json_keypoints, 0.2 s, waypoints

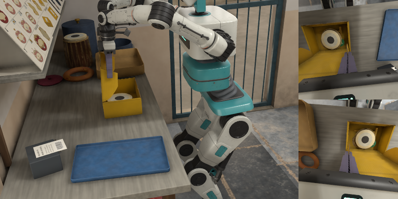R 511 -144 215, 8 0 -100, 6 100 0, 2. L 510 80 216, 8 0 -100, -7 100 0, 2. Base. Camera 502 1495 803, -10 -88 -46, -99 15 -6
{"right": {"points": [501.4, -144.1, 335.1, 510.0, -155.4, 215.4, 511.3, -133.5, 215.4]}, "left": {"points": [501.1, 79.6, 335.8, 509.7, 90.7, 216.1, 511.2, 68.9, 216.2]}, "base": [0.0, 0.0, 0.000]}

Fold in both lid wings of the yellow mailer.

{"right": {"points": [490.4, -134.4, 322.4, 516.5, -145.4, 205.4, 517.7, -125.2, 205.5]}, "left": {"points": [490.6, 93.2, 323.1, 516.9, 103.9, 206.1, 518.3, 83.9, 206.3]}}
